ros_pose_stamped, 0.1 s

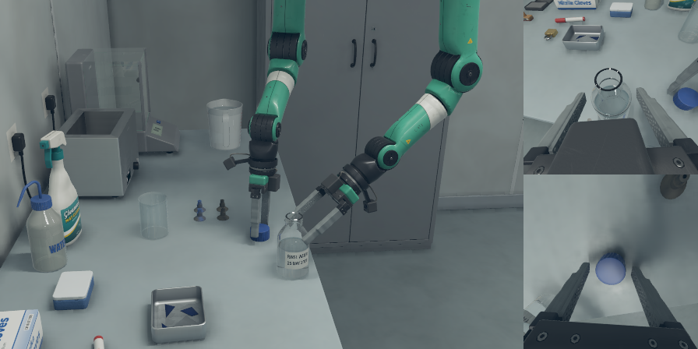R 214 -112 29, 11 4 -99, -92 -38 -12, 66. L 275 50 103, 70 -38 -61, -48 -88 0, 80. Base. Camera 1210 727 718, -71 -59 -39, -64 76 1
right_pose: {position: {x: 0.2140, y: -0.1116, z: 0.0288}, orientation: {x: -0.829, y: 0.557, z: -0.033, w: 0.048}}
right_gripper: {position: 0.0660}
left_pose: {position: {x: 0.2747, y: 0.0499, z: 0.1035}, orientation: {x: 0.869, y: -0.222, z: 0.428, w: 0.109}}
left_gripper: {position: 0.0800}
base: {forward: 0.0000, left: 0.0000, turn_left: 0.000}

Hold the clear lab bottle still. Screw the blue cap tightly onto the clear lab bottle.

right_pose: {position: {x: 0.2149, y: -0.1112, z: 0.0184}, orientation: {x: -0.830, y: 0.557, z: -0.010, w: 0.012}}
left_pose: {position: {x: 0.2833, y: 0.0448, z: 0.0817}, orientation: {x: 0.854, y: -0.218, z: 0.458, w: 0.117}}
base: {forward: 0.0000, left: 0.0003, turn_left: 0.000}
